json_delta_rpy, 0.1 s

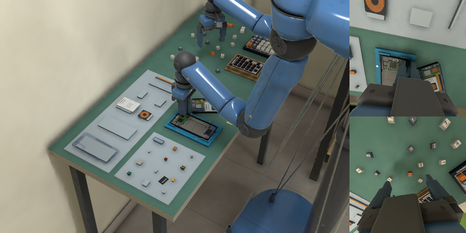R 589 -235 967, 0 0 -100, -50 -87 0, 94. L 461 135 925, 0 0 -100, 7 -100 0, 13. Base. Camera -253 1144 2128, 42 -57 -71, -80 -60 0

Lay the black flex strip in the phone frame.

{"left": {"position": {"x": -0.6, "y": 0.1, "z": 0.3}, "grip": 0.11}}
